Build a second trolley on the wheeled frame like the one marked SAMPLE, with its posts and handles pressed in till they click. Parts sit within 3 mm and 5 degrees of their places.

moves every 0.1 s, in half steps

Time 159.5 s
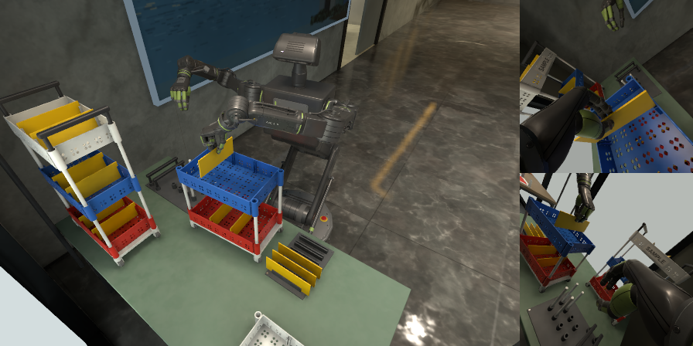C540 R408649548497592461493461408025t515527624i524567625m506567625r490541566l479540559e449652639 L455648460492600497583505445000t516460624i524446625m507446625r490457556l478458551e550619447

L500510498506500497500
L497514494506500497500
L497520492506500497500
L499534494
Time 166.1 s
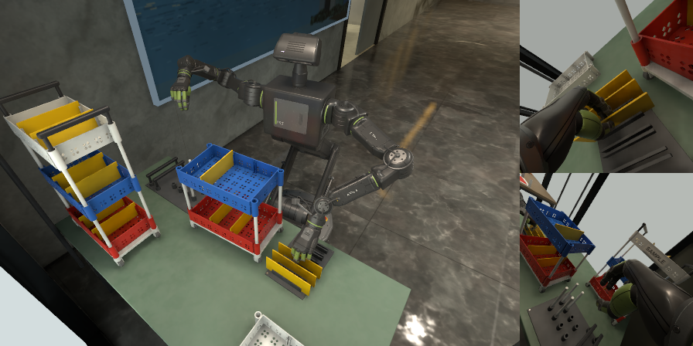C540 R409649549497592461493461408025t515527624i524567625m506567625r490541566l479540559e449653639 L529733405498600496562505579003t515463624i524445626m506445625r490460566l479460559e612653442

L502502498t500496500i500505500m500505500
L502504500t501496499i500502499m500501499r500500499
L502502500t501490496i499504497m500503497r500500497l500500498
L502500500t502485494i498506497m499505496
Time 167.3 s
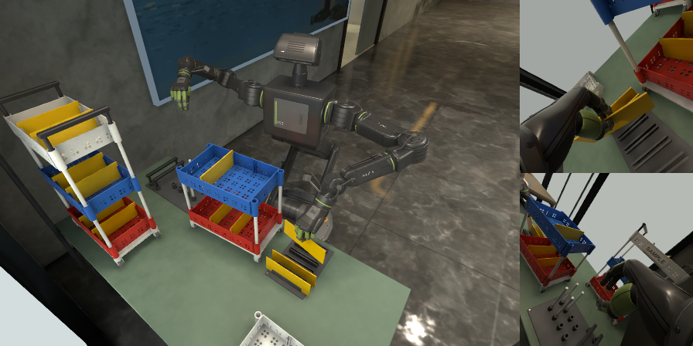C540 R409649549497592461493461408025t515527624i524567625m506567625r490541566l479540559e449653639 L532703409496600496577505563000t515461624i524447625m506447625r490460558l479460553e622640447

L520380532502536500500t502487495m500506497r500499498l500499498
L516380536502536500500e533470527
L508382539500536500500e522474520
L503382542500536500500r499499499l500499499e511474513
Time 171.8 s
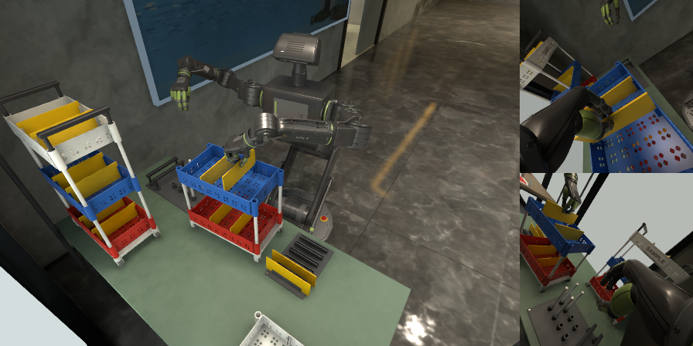C540 R408649548497592461493461408025t515527624i524567625m506567625r490541566l479540559e449653639 L476653446495600504585507448000t515461624i524447625m506446625r490457556l478458551e570622440

L504554498
L504554500
L502534500
hold
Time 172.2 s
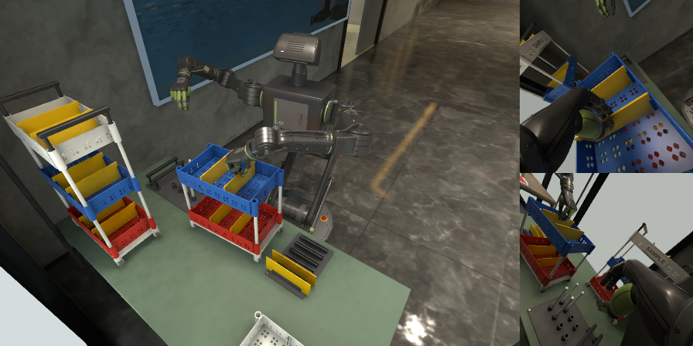C540 R408649548497592461493461408025t515527624i524567625m506567625r490541566l479540559e449653639 L476663446494600504585507448000t515461624i524447625m506446625r490457556l478458551e571626438

hold
hold
R504520477506504499500 L502500498t502490497i498506498m500505498
R505544455512508497500 L502498498t501497499i499502499m500502499
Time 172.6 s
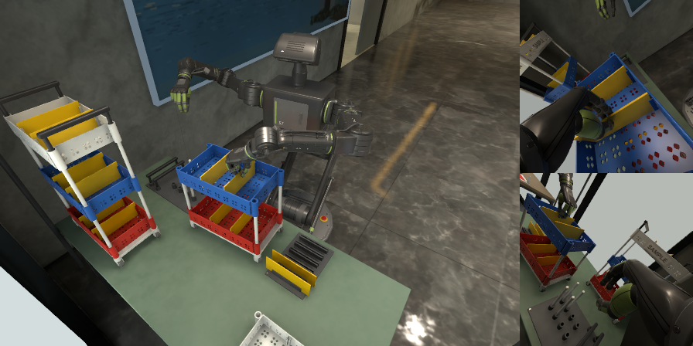C540 R409652546497593464491464407025t515527624i524567625m506567625r490541566l479540559e449652639 L476663446494600504585507448000t515461624i524447626m506446625r490457556l478458551e571627438

R507566437518512496500 Lt500501500i500499500m500499500
R506582429524514495500 L502496498t500503500i500497500m500497500
R506594427526514495500 L502492498t500505500i500495500m500495500
R504602427526516495500 L502484500t500508500i500491500m500492500r500502504l500502504
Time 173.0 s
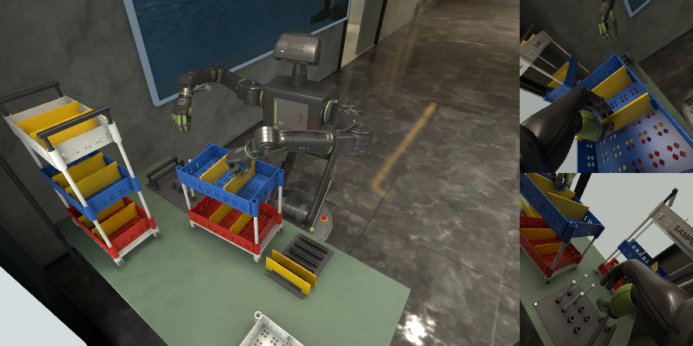C540 R410671532498598481480481404025t515527624i524567625m506567625r490541566l479540559e441644634 L476662445495600504585507448007t515465624i524443625m506443625r490457556l478458551e571626439

R503608431526516495500 L502466500t500505500i500493500m500494500r500501504l500501503
R499610438524516495500 L506446497t500502500r500502507l501502506e497470508
R499614452520514498500 L526438483
R500614466516510498500 L555438468500498500500r500500504l500500503
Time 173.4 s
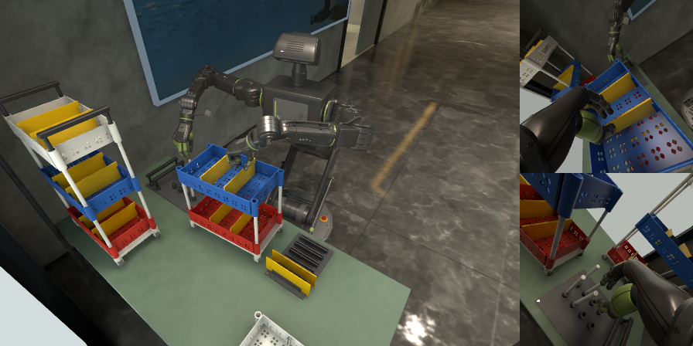C540 R409696521500600498470498405025t515527624i524567625m506567625r490541566l479540559e427641621 L479652443495600504585507448016t515469624i524437626m506438625r490460563l479461557e572622440

R502604482508506499500 L586448460500490504500r500500502l500500502
R504592496 L607460462499480506500r500500502l500500502e609492500
R504578502 L619470469499472508500e632496510
R502562502500500502500 L622478477501468510500r500500502e637508519
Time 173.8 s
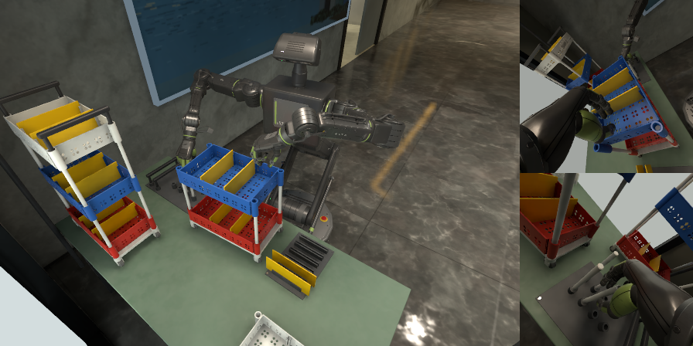C540 R410715519500600501468501405025t515527624i524567625m506567625r490541566l479540559e422643615 L502644436489599502592511462016t515469624i524437626m506438625r490459565l478461559e594620440

R500536502 L621486481501466510500l501500501e636520530
L621492485501466510500e631528540
L623496489499468510500e626536551
L626498492499468510500e619542562
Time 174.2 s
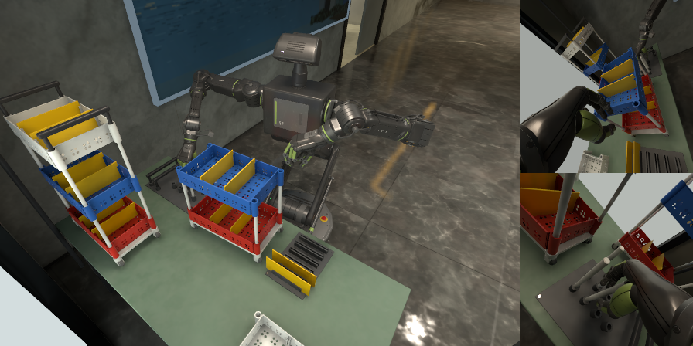C540 R409718520500600501468501405025t515527624i524567625m506567625r490541566l479540559e421643614 L527643433480598498597519486016t515469624i524437626m506438625r490459566l479461560e622626449

L624500495501466508500e610550569
L624504497501466508500e601556578
L623508499501468510500
L623508499501468510500
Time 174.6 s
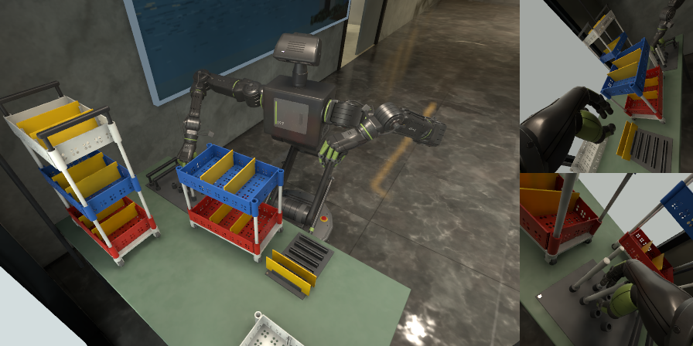C540 R410718520500600501468501405025t515527624i524567625m506567625r490541566l479540559e421643614 L554644432474596492596527510016t515469624i524437626m506438625r490459566l479461560e644638466

L623510501501468508500
L623512503501466508500
L621512503499466510500
L619512503499468510500e528564592
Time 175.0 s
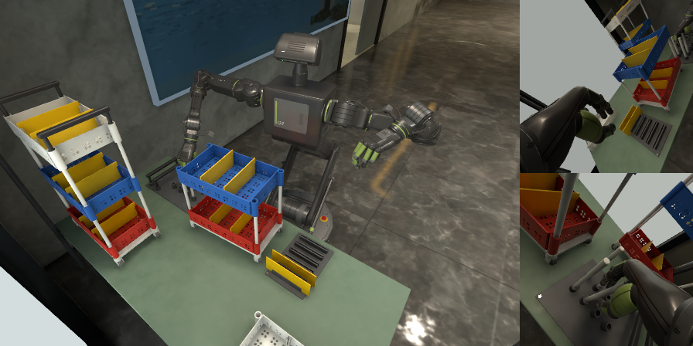C540 R410718520500600501468501405025t515527624i524567625m506567625r490541566l479540559e421643614 L580646433469594485588534533016t515469624i524437626m506438625r490459566l479461560e656652487

L611512502501470508500e517562579
L601512501501472506500e507552564
L583510501501478506500
L563508501500482504500
